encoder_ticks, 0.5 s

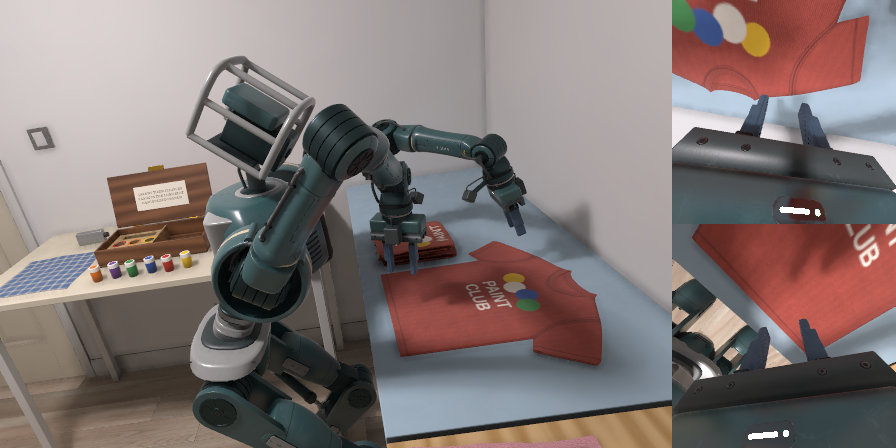R joints 146 18 -125 122 -45 59 9, 318 -60 917, 0 0 -100, 90 -44 0, 42. L joints 110 14 -109 66 -80 74 -129, 616 76 912, 30 0 -95, -1 100 -1, 42. Torso joints 250. Base. Camera 241 -934 1408, -6 92 -39, 99 0 -15
3707,2255,622,3435,1533,2719,2153,42,3303,2209,804,2800,1143,2890,576,42,250,0,0,2048

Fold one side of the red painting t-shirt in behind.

3716,2147,599,3418,1579,2638,2394,42,3263,2165,794,2730,1111,2847,567,42,250,0,0,2048
